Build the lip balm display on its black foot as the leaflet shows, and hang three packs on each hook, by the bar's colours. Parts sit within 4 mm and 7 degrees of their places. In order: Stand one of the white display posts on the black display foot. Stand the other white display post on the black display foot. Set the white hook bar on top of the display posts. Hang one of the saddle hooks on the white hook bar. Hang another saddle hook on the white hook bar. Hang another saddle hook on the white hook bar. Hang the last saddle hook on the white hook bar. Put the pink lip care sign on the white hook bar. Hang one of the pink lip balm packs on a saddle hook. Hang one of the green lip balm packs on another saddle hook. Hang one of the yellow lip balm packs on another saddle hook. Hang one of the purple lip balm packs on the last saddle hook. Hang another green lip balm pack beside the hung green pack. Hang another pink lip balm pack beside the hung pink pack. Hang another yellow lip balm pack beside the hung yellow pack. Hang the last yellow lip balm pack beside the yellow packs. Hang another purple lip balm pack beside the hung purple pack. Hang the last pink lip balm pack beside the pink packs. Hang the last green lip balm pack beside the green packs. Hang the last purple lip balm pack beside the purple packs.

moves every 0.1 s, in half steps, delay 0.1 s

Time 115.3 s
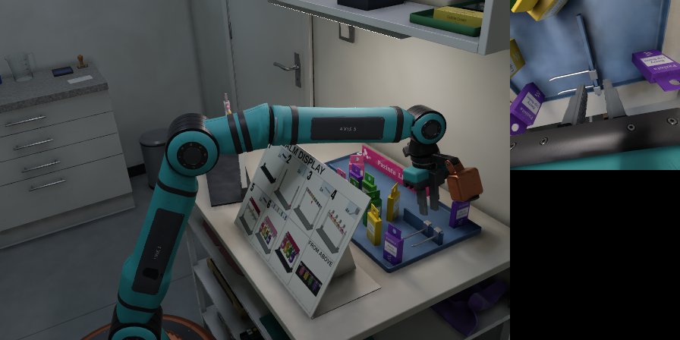C529 R591682504511598486589496545025

R497546501
R496538500
R497522501
R497510501
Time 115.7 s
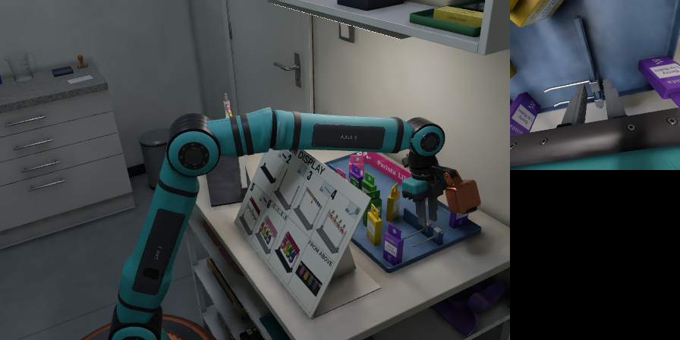C529 R591690504511598486589497545025

hold
hold
hold
R497496501500500500475
hold
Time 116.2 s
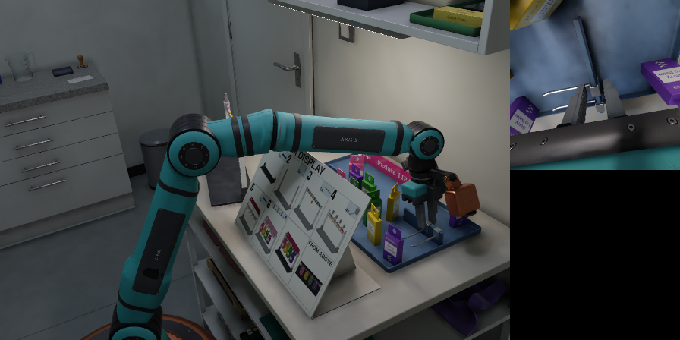C529 R591692504511598486589496545025

hold
hold
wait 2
R498474499
R496450500
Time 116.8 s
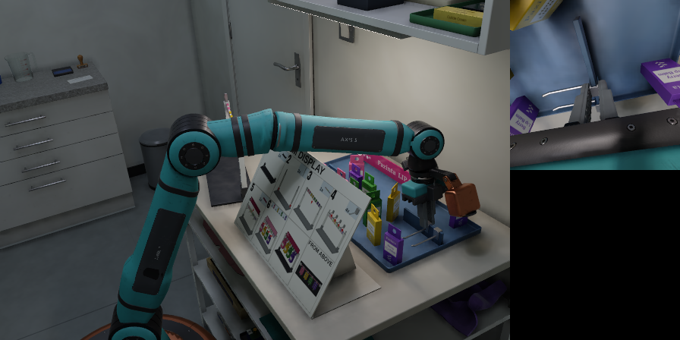C529 R591692504511598486589497545012

R491416504
R483398512
R466390528500502500500
R447396543500504500500
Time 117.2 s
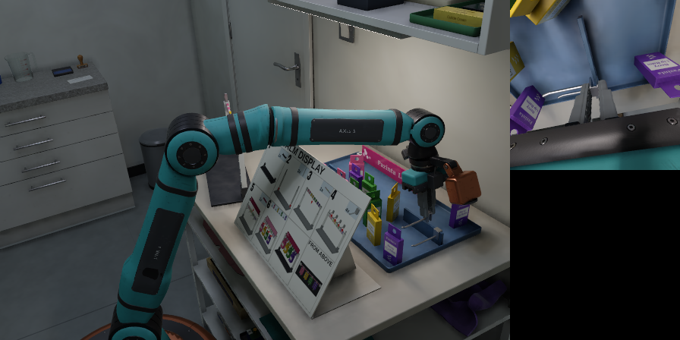C529 R590681505511598486589496545012

R428410560500506500500
R414424571500506500500
R404440580500506500500
R398452585501506503500
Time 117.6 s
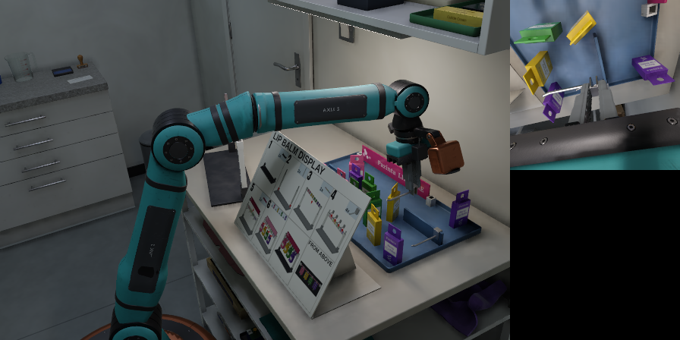C529 R580666513511598485590496542012

R393460590501506503500
R392466590501506503500
R390468592500508500500
R389468592500508500500
